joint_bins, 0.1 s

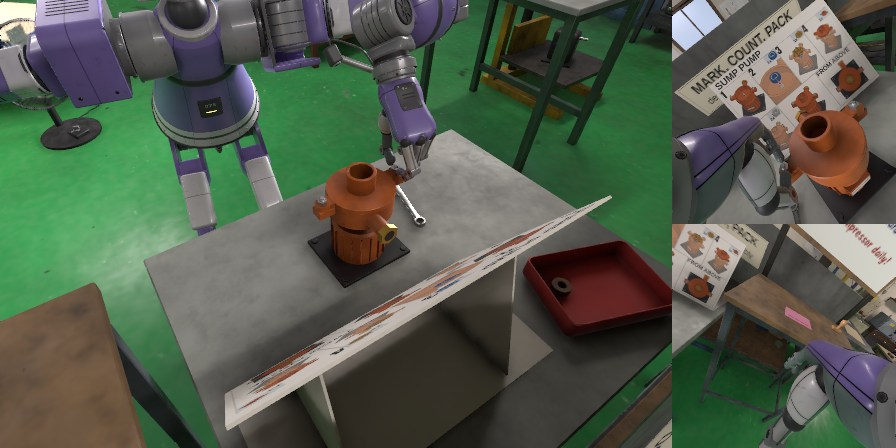R joints 26 83 50 112 87 -96 17, 419 -434 217, 0 0 -100, 100 0 0, 96, tips 15 -12 123, 21 106 124, 4 106 125, -13 107 122. L joints 147 68 -96 123 74 -78 59, 508 239 142, -1 0 -100, -100 -4 1, 9, tips 18 -30 106, 18 -62 108, 6 -44 63, -10 -42 56. Torso joints 290. Base. Camera 959 -34 550, -66 24 -71, 36 93 -2

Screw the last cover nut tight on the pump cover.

128 128 128 128 128 128 128 255 128 128 128 128 128 128 128 128 128 128 128 128 127 114 128 125 126 100 174 13 127 126 128 129 131 128 128 128 132 128 129 132 128 128 128 128
